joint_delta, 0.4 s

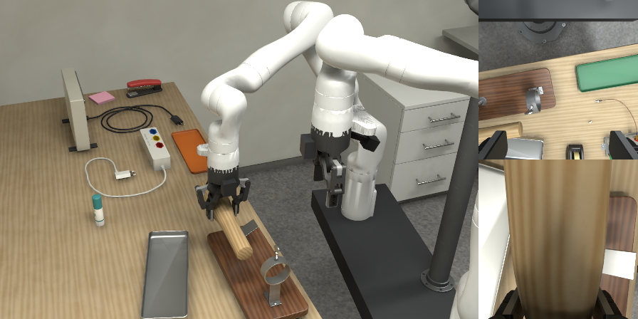R joints 15 32 -21 81 13 70 -117, 511 -106 966, 1 -2 -100, -98 -17 -1, 55. L joints 30 3 -2 76 0 101 148, 343 154 1196, 0 0 -100, 0 100 0, 85. Camera 686 1100 1886, -15 -83 -53, -99 17 1

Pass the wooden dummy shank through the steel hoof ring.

R503449495621487436483487 L501500500500501500499500
